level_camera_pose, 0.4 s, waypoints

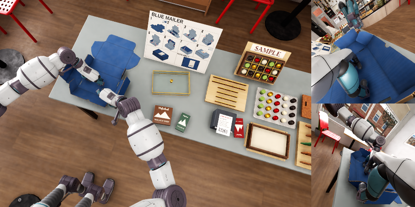R -246 1036 334, -20 97 17, -74 -26 62, 25, tips 24 26 133, 25 90 135, 9 54 93. L -356 1134 483, 1 100 0, -93 1 37, 26, tips 24 -26 133, 25 -89 135, 9 -55 93. Base. Camera 1936, 2 96 29, 100 -2 0
R438759333480597517426474562025t500500500i500500500m500500500 L411784371501600500407501537026t500500500i500500500m500500500 B500500500

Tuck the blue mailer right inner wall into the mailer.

R433767338468591526432459560025 L411787371500600500407500537031t500501500i498489505
